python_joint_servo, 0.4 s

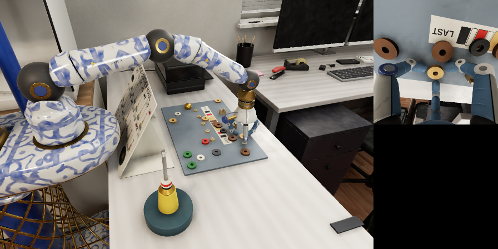R joints -7 74 -18 49 20 56 -77, 701 -1 13, 6 0 -100, 36 93 2, 41, tips 0 -28 132, 25 14 133, -25 14 133. Torso joints 577. Base. Camera 284 -670 607, 21 79 -57, 96 -27 -1
arm.servo_j([-0.124, 1.288, -0.307, 0.854, 0.348, 0.983, -1.352])
arm.gripper.move(0.041)
arm.move_thumb(0.000, -0.028, 0.132)
arm.move_index(0.025, 0.014, 0.133)
arm.move_middle(-0.025, 0.014, 0.133)
torso.move(0.577)
base.move(0.000, 0.000, 0.000)

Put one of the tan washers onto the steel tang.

arm.servo_j([-0.123, 1.296, -0.305, 0.849, 0.348, 0.977, -1.352])
arm.gripper.move(0.038)
arm.move_thumb(0.000, -0.025, 0.132)
arm.move_index(0.022, 0.013, 0.133)
arm.move_middle(-0.023, 0.013, 0.133)
